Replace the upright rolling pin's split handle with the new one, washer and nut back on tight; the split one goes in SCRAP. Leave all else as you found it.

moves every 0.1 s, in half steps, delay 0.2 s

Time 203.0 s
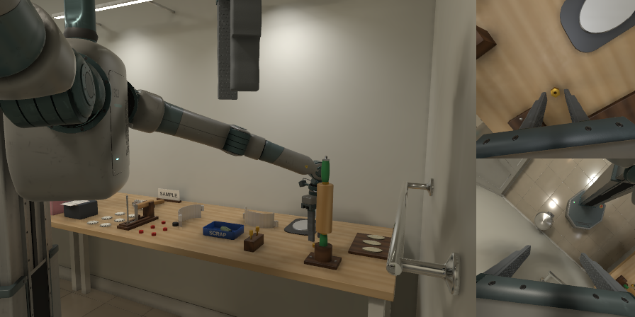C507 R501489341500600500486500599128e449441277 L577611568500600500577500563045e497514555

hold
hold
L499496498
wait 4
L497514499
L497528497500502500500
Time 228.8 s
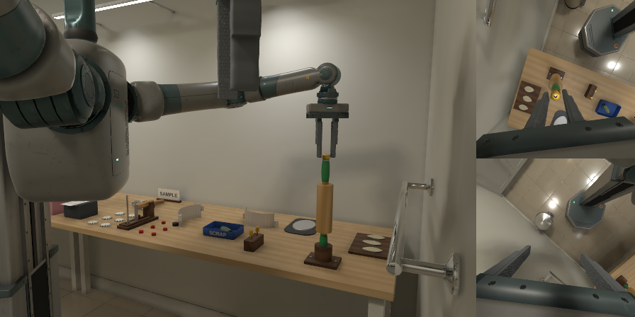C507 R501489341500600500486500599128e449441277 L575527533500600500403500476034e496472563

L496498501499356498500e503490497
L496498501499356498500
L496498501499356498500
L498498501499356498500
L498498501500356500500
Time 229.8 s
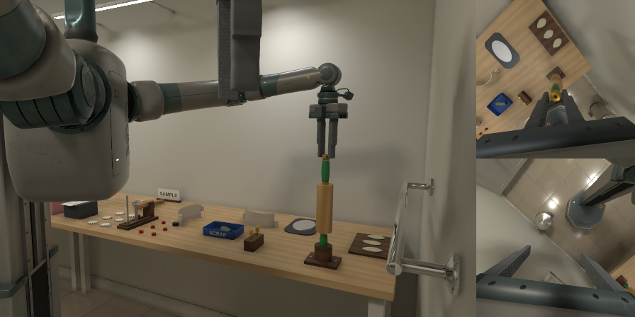C507 R501489341500600500486500599128e449441277 L575527532500600500562500421034e496470563

L498498501500356500500
L498498501500356500500e502492495
L498498501500360500500
L496498501500382500500
L496500501500410500500
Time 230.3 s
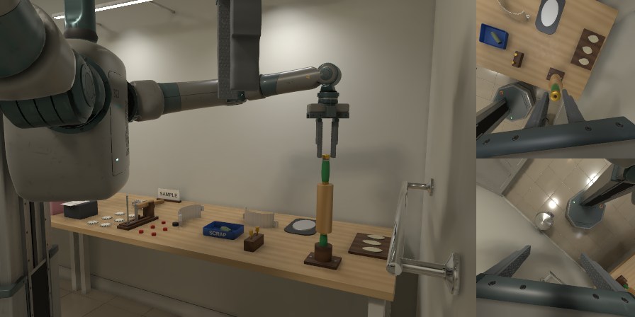C507 R501489341500600500486500599128e449441277 L575527532500600500597500523034e495469563

L496498501500444500500
L498498501499468498500
L498498501499484498500
hold
hold
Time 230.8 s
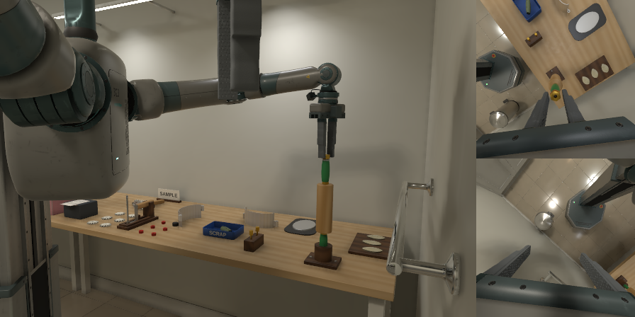C507 R501489341500600500486500599128e449441277 L575527532500600500578500562034e495468563

L496498501500500500466
hold
hold
hold
hold
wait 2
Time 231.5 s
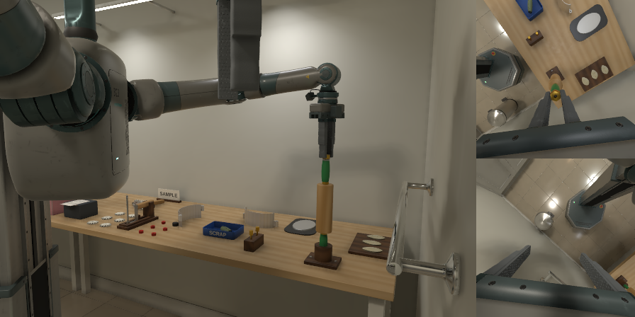C507 R501489341500600500486500599128e449441277 L575527533500600500577500563023e495468563

hold
L498498501500546500500
L498498501500594500500
L498498501500630500500
L496498501500640500500
L496498501500642500500
L496498501500644500500
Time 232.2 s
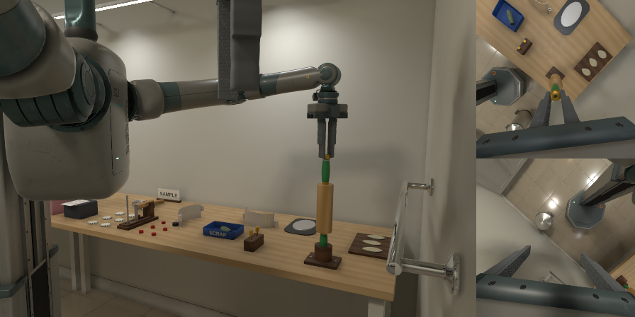C507 R501489341500600500486500599128e449441277 L575527532500600500598500518023e495469563

L496498501501644502500e507500491
L496498501503644501500
L496498501502644499500
L496498501502644499500
L499498503500646500500
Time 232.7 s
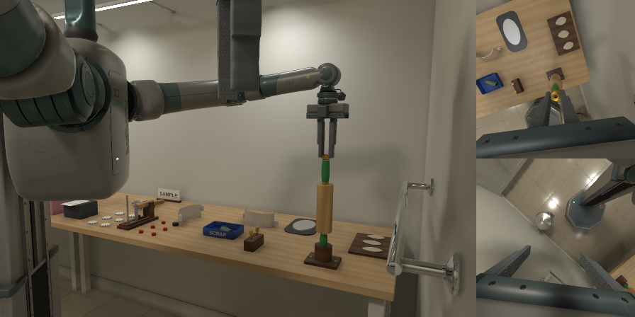C507 R501489341500600500486500599128e449441277 L575527532500600500573500431023e495470563

L499498503502646499500
L499498503502644499500
L496498501502644499500
L496498501502644499500
L496498501502644499500
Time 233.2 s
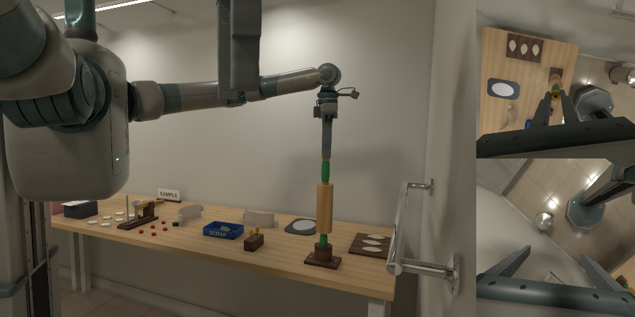C507 R501489341500600500486500599128e449441277 L575527533500600500467500406023e496471563

L498498501500644500500
L498498501500644500500e506498494
L498498501500644500500
L498498501500644500500
L496498501500644500500
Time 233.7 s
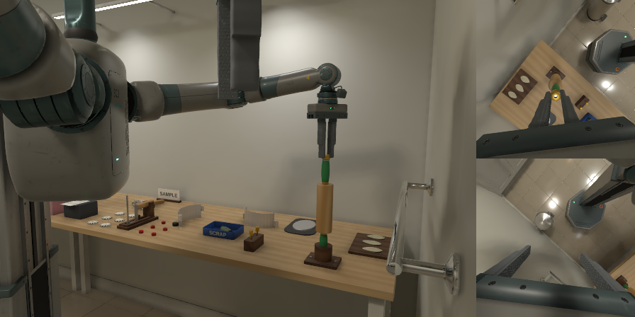C507 R501489341500600500486500599128e449441277 L575527533500600500404500471023e496472563

L496498501500646500500
L496498501500646500500
L496498501500640500500
L498498501500618500500
L498498501500588500500
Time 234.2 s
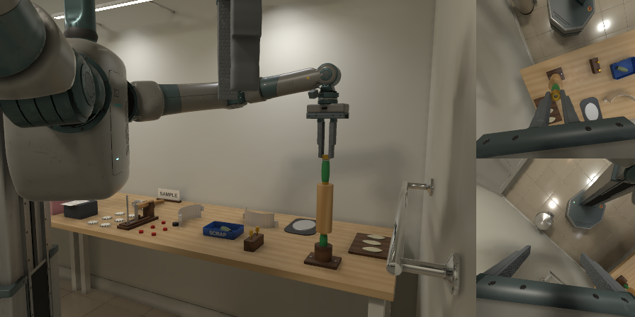C507 R501489341500600500486500599128e449441277 L575527532500600500435500576023e496473563

L498498501500556500500
L496498501502534499511
hold
hold
L498498501500502500500
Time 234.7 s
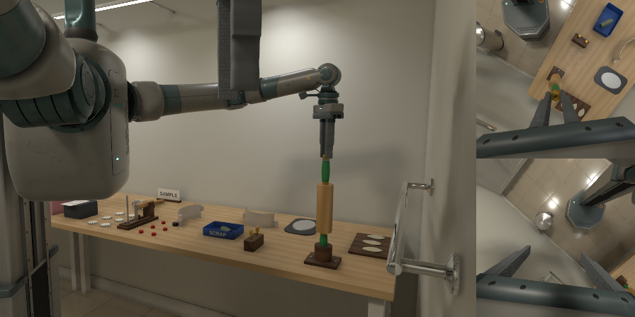C507 R501489341500600500486500599128e449441277 L575527532500600500481500598034e496473563

L498498501500492500500
L498498501498454501500
L496500501500408500500
L496500501499374498500e503492497
L496498501499362498500
